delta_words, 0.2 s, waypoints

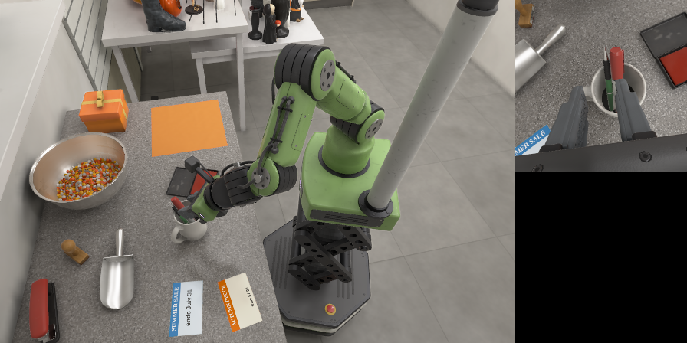R -162 670 434, -62 74 26, 39 0 92, 31. Camera 834, 0 78 63, 100 0 0

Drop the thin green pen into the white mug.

R right 18 up 36 near 8 cw 1 tipright 1 open 40
